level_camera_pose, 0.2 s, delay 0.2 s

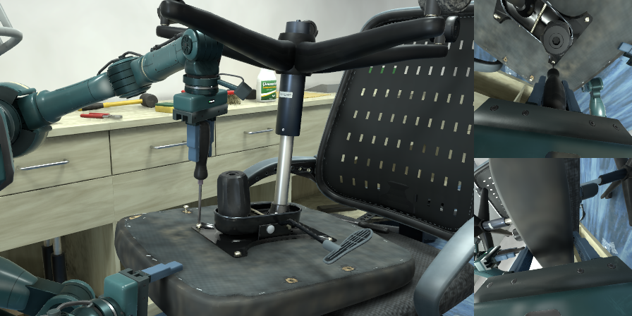R -108 379 686, 61 9 79, -8 100 -5, 73. L -73 189 884, -5 99 12, -57 7 -82, 30. Camera 988, 0 22 98, 100 1 0
R473595422561509579492600495073 L482547471495599512443507418030

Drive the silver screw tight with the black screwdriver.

R473595422560509579492600495063 L482546471495599512500512401000
